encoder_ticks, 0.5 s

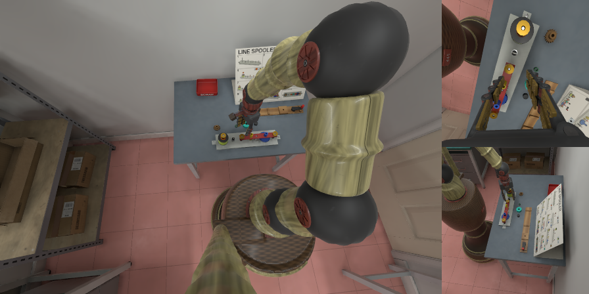R joints -7 0 39 113 1 27 72, 434 53 112, 1 0 -100, 91 42 1, 53. Torso joints 239. Camera 30 190 904, 36 -2 -93, -4 -100 0
1967,2052,2496,3335,2054,2350,2869,53,239

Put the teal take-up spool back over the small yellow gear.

2000,2103,2481,3267,2057,2383,2110,55,239
